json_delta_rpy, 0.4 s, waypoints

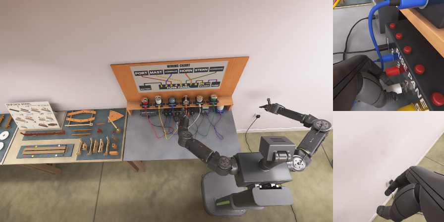R 613 -271 181, 43 47 -77, 34 -87 -34, 12, tips 12 22 105, 13 57 105, 6 37 62, -8 33 55, -18 33 50. L 638 468 33, 57 -19 -80, 5 -96 26, 3, tips 11 -28 105, 13 -50 106, 5 -37 54, -8 -36 48, -18 -35 44. Base. Camera -166 493 1538, 50 5 -87, -2 -100 -6

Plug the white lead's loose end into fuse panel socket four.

{"right": {"position": {"x": 0.1, "y": 0.3, "z": 0.0}, "thumb": {"thumb_x": -0.1, "thumb_y": 0.1, "thumb_z": 0.0}, "index": {"index_x": -0.1, "index_y": -0.5, "index_z": 0.0}, "middle": {"middle_x": 0.0, "middle_y": 0.1, "middle_z": 0.2}, "ring": {"ring_x": 0.0, "ring_y": 0.0, "ring_z": 0.1}, "little": {"little_x": 0.1, "little_y": 0.1, "little_z": 0.2}}, "left": {"position": {"x": 6.4, "y": -8.4, "z": 2.1}, "rotation": {"roll": 0.0, "pitch": 0.0, "yaw": -0.1}, "grip": 0.00, "thumb": {"thumb_x": 5.0, "thumb_y": -31.2, "thumb_z": -15.0}, "index": {"index_x": 6.1, "index_y": 31.1, "index_z": -17.0}, "middle": {"middle_x": 0.0, "middle_y": 0.0, "middle_z": -1.1}, "ring": {"ring_x": 0.0, "ring_y": -0.4, "ring_z": -0.8}, "little": {"little_x": 0.1, "little_y": -0.1, "little_z": -0.6}}}
